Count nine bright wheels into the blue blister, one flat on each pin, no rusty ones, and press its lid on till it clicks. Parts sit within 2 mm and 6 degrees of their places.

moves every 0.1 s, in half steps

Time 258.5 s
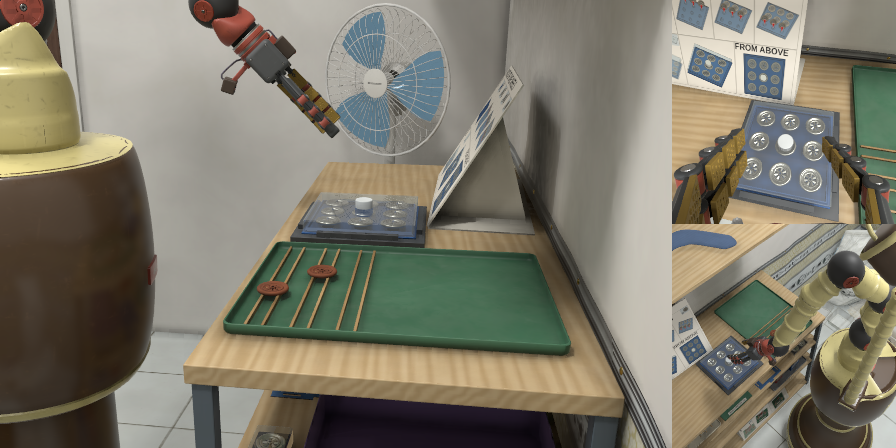C517 R497548556568573505508500400085e417404517

hold
hold
hold
hold
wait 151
done
